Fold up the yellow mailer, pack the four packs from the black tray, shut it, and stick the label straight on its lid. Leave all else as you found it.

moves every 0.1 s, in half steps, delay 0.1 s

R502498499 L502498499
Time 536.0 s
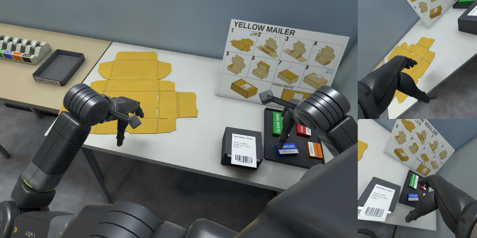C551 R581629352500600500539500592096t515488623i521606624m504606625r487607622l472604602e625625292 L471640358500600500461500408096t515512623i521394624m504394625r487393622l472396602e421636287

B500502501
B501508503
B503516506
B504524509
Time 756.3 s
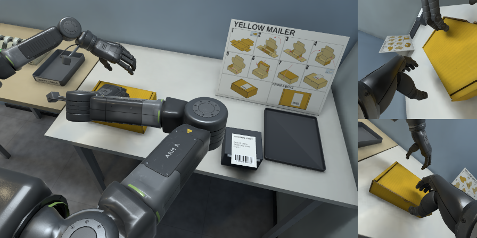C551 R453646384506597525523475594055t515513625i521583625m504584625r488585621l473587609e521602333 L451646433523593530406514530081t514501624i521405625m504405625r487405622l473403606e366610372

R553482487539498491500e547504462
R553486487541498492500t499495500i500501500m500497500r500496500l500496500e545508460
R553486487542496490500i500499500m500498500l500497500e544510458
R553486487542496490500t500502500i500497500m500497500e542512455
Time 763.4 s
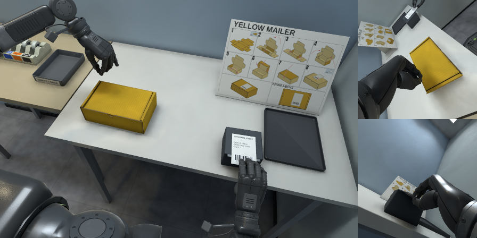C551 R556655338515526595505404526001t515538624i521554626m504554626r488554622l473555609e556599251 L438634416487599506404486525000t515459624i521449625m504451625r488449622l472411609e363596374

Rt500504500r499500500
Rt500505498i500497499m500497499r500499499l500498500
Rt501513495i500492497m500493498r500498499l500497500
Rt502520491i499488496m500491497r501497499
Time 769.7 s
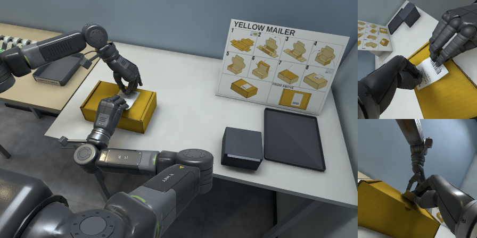C551 R454649390521550584512413548000t515542624i520553625m504552625r488549621l473550609e517635321 L458652410488599506404486524000t515459624i521450625m504451625r488449622l472411609e379604373

Li500501500
Ri500490496 Lt501496499
hold
Lt501496499
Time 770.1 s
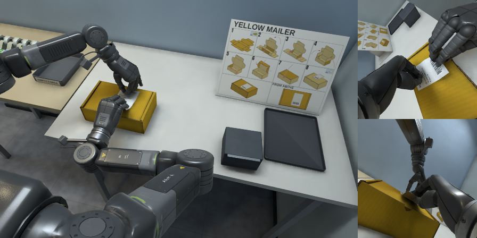C551 R454649390521551584512414549000t515542624i520552625m504552625r488549621l473550609e517635321 L459652410488599506404487524000t514460624i521451625m504451625r488449622l472411609e379605373

hold
Li500499500
Lt500496498
R498500500
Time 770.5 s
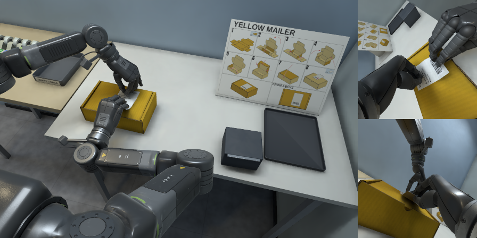C551 R454649390521551584512414549000t515542624i521552625m504552625r488549621l473550609e517635321 L459652410488599506404487524000t514460624i521451625m504451625r488449622l472411609e379605373

Lt500497498
hold
hold
hold
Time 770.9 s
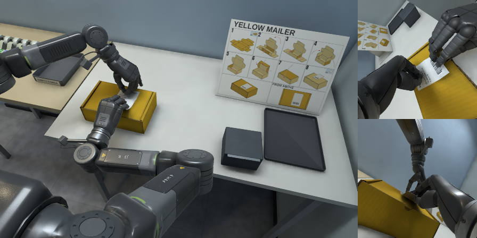C551 R454649390521550584512414549000t515542624i521552625m504552625r488549621l473550609e517635321 L459653410488599506404487524000t514460623i521451625m504451625r488449622l472411609e379605373

Rt500508497i499495498m500495498
Rt501500500i500499500m500499500
Rt500499500i500501500m500501500r500501500l500501500
Rt500499500i500502500m500502500r500502500l500502500
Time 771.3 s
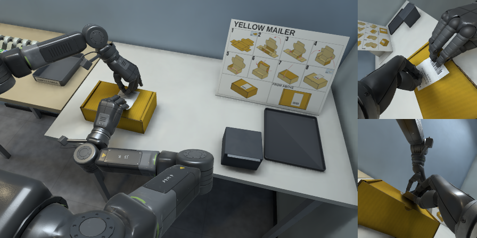C551 R454649390521551584512414549000t515541624i521553625m504552626r488549621l473550609e517635321 L459653410488599506404487524000t514460623i521451625m504451625r488449622l472411609e379605373

Rt500498500i500503500m500503500r500503500l500503500
Rt500497500i500503500m500503500r500504500l500504500
Rt500492500i500506500m500508500r500509500l499510500
Rt500491500i500506500r500509501l500508500
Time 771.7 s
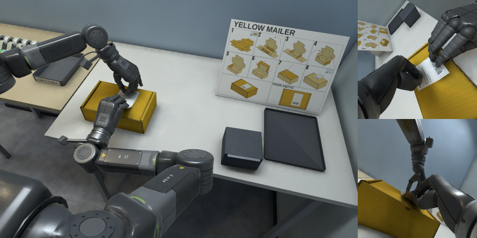C551 R454649390521551584512414549001t515539624i521555625m504555626r488552621l473553609e517635321 L459653410488599506404487524000t514460623i521451625m504451625r488449622l472411609e379605373

Rt500491500m500505500l500506500
Rt500493500r499504501l500505500
hold
hold
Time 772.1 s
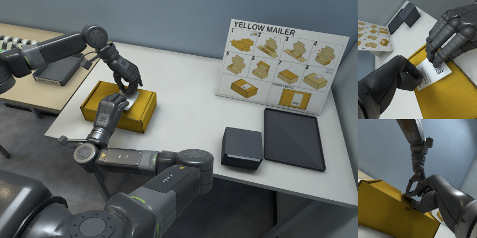C551 R454649390521551584512414549017t515529624i521561625m504562626r488561622l473561609e517635321 L459653410488599506404487524000t514460623i521451625m504451625r488449622l472411609e379605373

hold
Rt501501501
Rt501502501
Rt501503501
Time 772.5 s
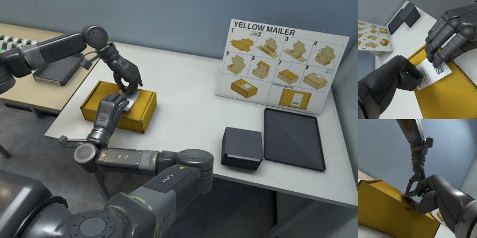C551 R454649390521551584512414549019t515527624i521561625m504562626r487562622l473564609e517635321 L459653410488599506404487524000t514460623i521451625m504451625r488449622l472411609e379605373

Rt501503500
R500498502498500501500
R499498504491500502500t500502500 Li501499500
R497498503484500504500t500502500 Lt500497499
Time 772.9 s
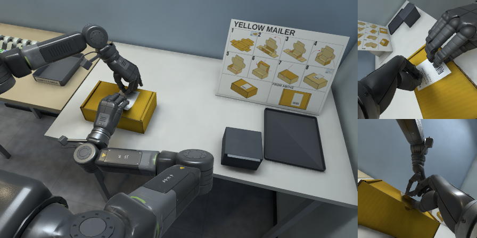C551 R454649390521551583513414549016t515530625i521561625m504562626r487562622l473564609e517635321 L459653410488599506404487524000t514460623i521451625m504451625r488449622l472411609e379605373

R498498501478500505500
R496498499478502505500 Li500499501
R497498497480502505500e500488506 Lm500499500
R495498495484500504500
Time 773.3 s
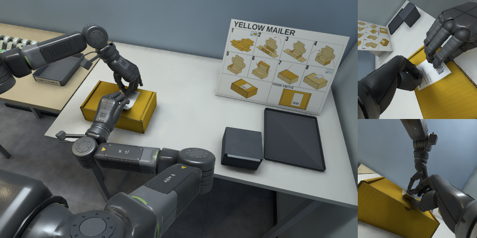C551 R454650390520561577515421559014t515532625i521561625m504562626r487562622l473564609e518634321 L459653410488599506404487524000t514460623i522451624m504451625r488449622l472411609e379605373

Rt501500499
R497496495
hold
R497494495500500500500t501500500
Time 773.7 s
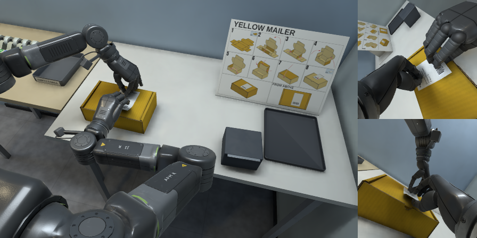C551 R454650390519567572517426565015t515532624i521561625m504562626r487562622l473564609e518633322 L459653410488599506404487524000t514460623i522452625m504450625r488449622l472411609e379604373

hold
R499498496
R497498495498500500500
R498498493
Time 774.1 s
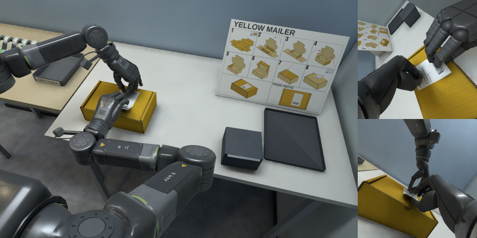C551 R453650389519567572517426565015t515532624i521561625m504562626r487562622l473564609e518633322 L459652410488599506404487524000t514460623i522451625m504450625r488449622l472411609e379604373

R496498491498500501500t499500500i500501500l500501500
R496498491
R497496489
hold
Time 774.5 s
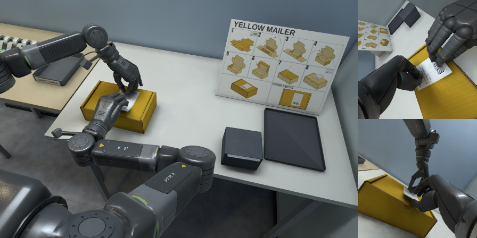C551 R453650388518568571517427566015t515532624i521562625m504562626r487562622l473565609e518633322 L459652410488599506404487524000t514460623i522451625m504450625r488449622l472411609e379604373

hold
hold
R509492490500500498500t500498500i500502500m500502499r500502500l500501500 L494506499t501497499
R521484481t500497500i500503500m500503499r500503500l500503500 L495504497
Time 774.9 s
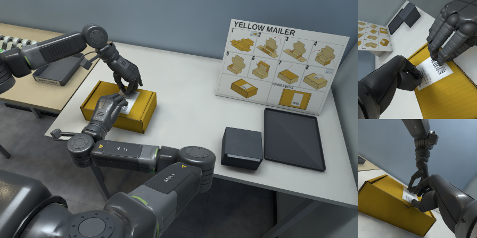C551 R453649387518568571517427566015t515532624i521562625m504562626r487562622l473565609e518634322 L459653410488599506404487524000t514460623i522451625m504450625r488449622l472411609e379604373

R539478477t500495500i500504500m500505500r500505500l500504500 L493498494
R551474480t500497500m500503500r500503500e550476475 L494492492i500499500
R556472481498500500500t500495500i500505500m500505500r500505500l500505500 L494484490
R556470481498500501500t500497500i500502500m500503500r500502500l500502500 L496480491
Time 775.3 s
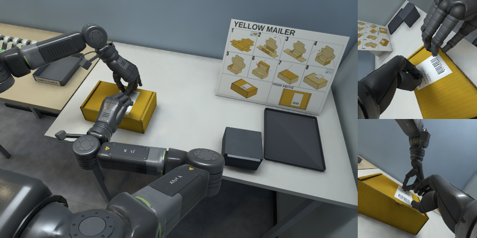C551 R459646384519568571517427566023t515528624i521566625m504566625r487567622l473568609e524631318 L458652410487599506404486524000t514460623i522449625m504450625r488449622l472411609e378604373

R557472479496500501500t501494500i500506500m500506500r500506500l500506500 L498478491
R560472482t501497500i500502500m500502500r500502500l500502500e556464457 L498482491i500501500
R569472489496500501500t500494500i500506500m500506500r500506500l500506500e560456451 L497488487t501497500
R576472495493500502500t500497500i500502500m500502500r500502500l500502500e562450444 L494494484i500502499
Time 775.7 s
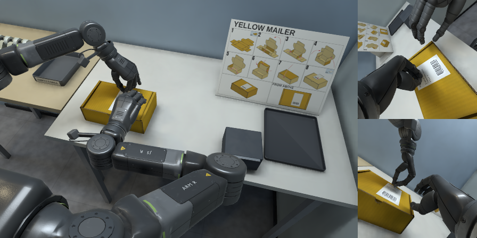C551 R470641381518569570517428567033t515523624i521571625m504571625r487572622l473574609e535626311 L458649408487599506404486524000t514459623i522449625m504450625r488449622l472411609e377603373

R582472500489500503500t500493500i500507500m500507500r500507500l500507500e562448435 L493500480
R586472503489500503500t500498500i500502500m500502500r500502500l500502500e557442430 L493502478i499502499
R590472504489500503500t500493500i500507500m500507500r500507500l500507500 L492504475m500501500
R588472504489500503500t500498500i500502500m500502500r500502500l500502500 L491504477
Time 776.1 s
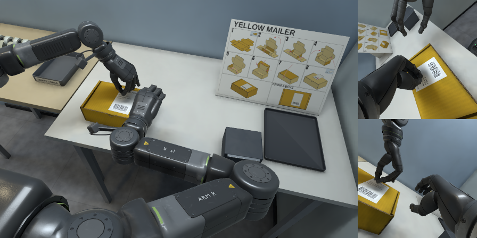C551 R486637380517574565518433572044t515517624i521576625m504577625r487577622l473579609e546616300 L457649405487599506404486524000t514459624i522449625m504450625r488449622l472411609e374604373

R578476503489500501500t500494500i500506500m500506500r500506500l500505500 L492508482t501497499
R561478503491500502500l500503500 L494514484
R537486501 L496522491
R516492500 L497526495
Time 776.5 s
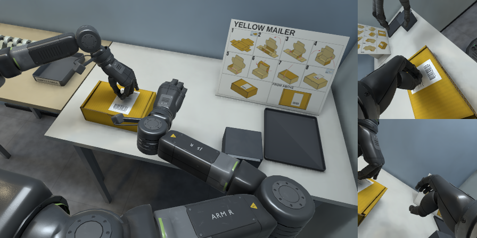C551 R501632381515578560519438576054t515512624i521582625m504582625r487582622l473584609e553607287 L456650401487599506404486524000t514459624i521449625m504450625r488449622l472411609e371605373

L498518500
R498498500 L496508499
L494496499
L493482494
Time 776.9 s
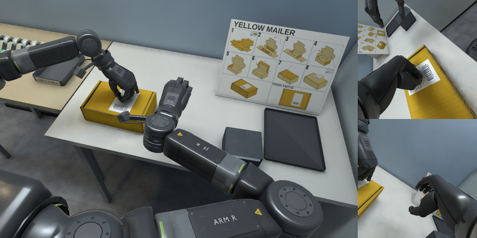C551 R504632381515579559519439577057t515511624i521583625m504583625r487583622l473585609e554606285 L456653401488599506404486524000t514459624i521450625m504451625r488449622l472411609e371607373

L488476474t501497499
L485478453
L484496449
L487514462e477504500
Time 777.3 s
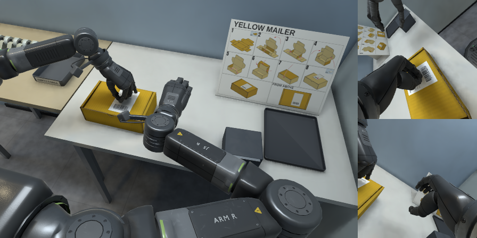C551 R504632382515579559519439577057t515511624i521583625m504583625r487583622l473585609e554606285 L455650397487599506404486524000t514459624i521449625m504451625r488449622l472411609e368606373

L493524480e488508499
L496526493
L499516498
L498508500
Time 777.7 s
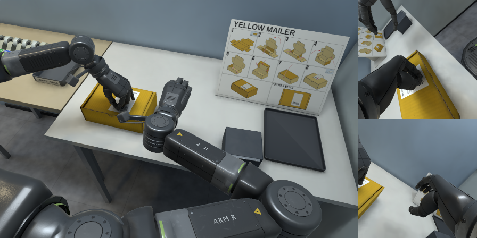C551 R503632381515579559519439577057t515511624i521583625m504583625r487583622l473585609e554606285 L454653392487599506404486524000t514459624i521450625m504451625r488449622l472411609e364607373

L496494501
L497480505
L503474528
L513474553
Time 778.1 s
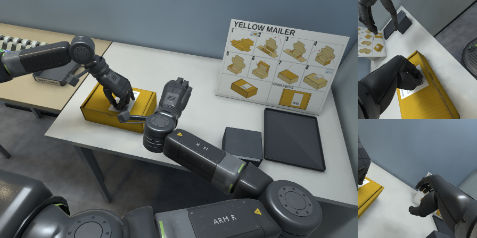C551 R504632381515579559519439577057t515511624i521583625m504583625r487583622l473585609e554606285 L454652392487599506404486524000t514459624i521449625m504451625r488449622l472411609e365607373

L517484570
L520492575
L515504562
L510514544
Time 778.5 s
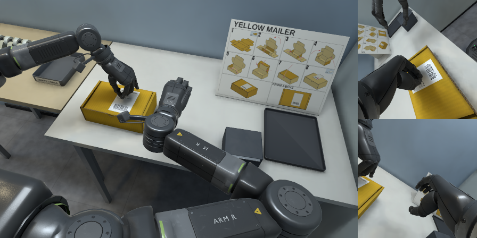C551 R503632381515579559519439577057t515511624i521583625m504583625r487583622l473585609e554606285 L457649404487599506404486524000t514459624i521449625m504451625r488449622l472411609e373604373

L503522521
L500524508
L498518500
L496508499
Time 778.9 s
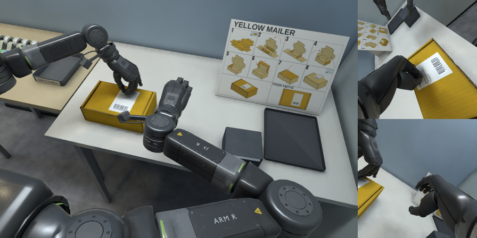C551 R503632381515579559519439577057t515511624i521583625m504583625r487583622l473585609e554606285 L458652410487599506404486525000t514459624i521450625m504451625r488449622l472411609e379605373

L494490500
L492472500500498500500e491480504
L478452498500492498500t501499499i500499500m500498500r500499500l500505501
L460442496501486494500t500502500i500496500m500495500r500496500l499518502
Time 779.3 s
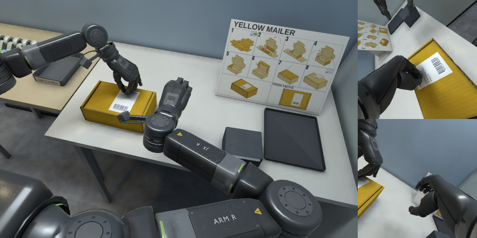C551 R504632382515579559519439577057t515511624i521583625m504583625r487583622l473585609e554606285 L458651410487599506404486524000t514459624i521449625m504451625r488449622l472411609e378604373

L442454493500480492500t500508501i500491501m500491501r500494500l500522501
L435466496501478490500t500505501i500494500m500494500l501522498
L431476497499476489500t500508501i500491500m500491500r500491500l500506498
L432476499501476490500t501503500i500497500m500497500r500496500l501504499
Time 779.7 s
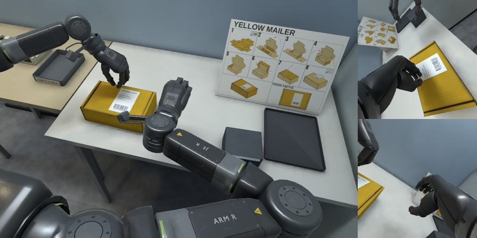C551 R503632381515579559519439577057t515511624i521583625m504583625r487583622l473585609e554606285 L449643410491599505401490513007t514464624i521442626m504443626r488444622l472434611e365602374

L433478497501476490500t501507500i500493500m500492500r500492500l500495499
L433478495501476490500t501502500i500498500m500498500r500497500l501499499
L431478495499474489500t500507500i500493500m500493500r500492500l500493500e415498478
L431476497499474489500t500502500i500498500m500498500r500498500l500498500e421490478
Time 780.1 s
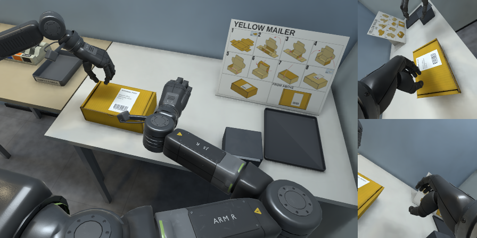C551 R503632381515579559519439577057t515511624i521583625m504583625r487583622l473585609e554606285 L437639409497600505400497497019t515470624i521436625m504436625r488436622l472434609e348603371

L431476497501476490500t500507500i500493500m500493500r500493500l500493500
L433476497501476490500t500502500i500499500m500498500r500499500l500498500
L433478497501476490500t500507500i500493500m500493500r500493500l500493500
L433478497499476489500t500502500i500498500m500498500r500498500l500498500
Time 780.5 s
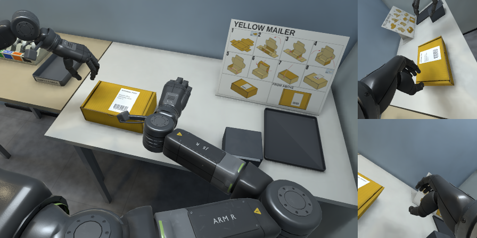C551 R503632381515579559519439577057t515511624i521583625m504583625r487583622l473585609e554606285 L424635409503600505402504481029t515475624i521431625m504431625r488430622l472428609e333602366

L433478497501476490500t500507500i500493500m500493500r500493500l500493500
L433478497500476492500t500502500i500498500m500498500r500498500l500498500
L433476495501476490500t500507500i500493500m500493500r500493500l500493500
L435478496499476489500t500502500i500499500m500499500r500499500l500499500
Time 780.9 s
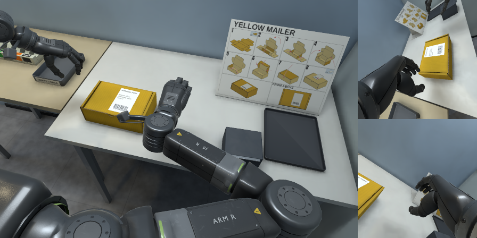C551 R503632381515579559519439577057t515511624i521583625m504583625r487583622l473585609e554606285 L412630409509599507407511465040t515480624i521425625m504425625r488425622l472423609e320601359

L439480495501478490500t500507500i500494500m500494500r500494500l501494500
L450482495500480494500t500506500i500494500m500494500r500494500l501495500
L470488496
L488492499l500498500
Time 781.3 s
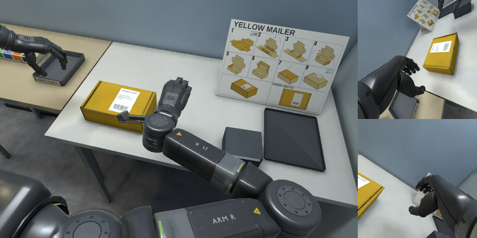C551 R503632381515579559519439577057t515511624i521583625m504583625r487583622l473585609e554606285 L401627408514599508414516452051t515486624i521420626m504420625r488420622l473417609e310600350

L498498500500500500500
hold
hold
hold
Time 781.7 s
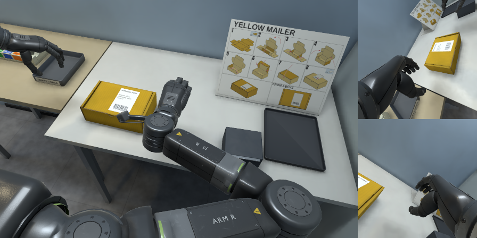C551 R503632381515579559519439577057t515511624i521583625m504583625r487583622l473585609e554606285 L399626408515599508415517450057t515489624i521417625m504417625r488417622l473415609e309600349

hold
hold
hold
hold
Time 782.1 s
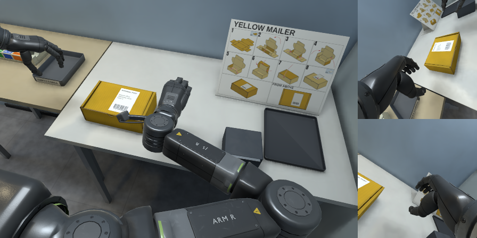C551 R503632381515579559519439577057t515511624i521583625m504583625r487583622l473585609e554606285 L399626408515599508415517450057t515489624i521417625m504417625r488417622l473415609e309600349

hold
hold
hold
hold
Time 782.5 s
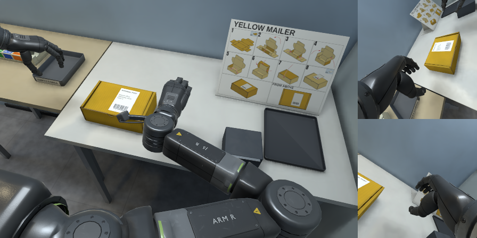C551 R503632381515579559519439577057t515511624i521583625m504583625r487583622l473585609e554606285 L399626408515599508415517450057t515489624i521417625m504417625r488417622l473415609e309600349

done
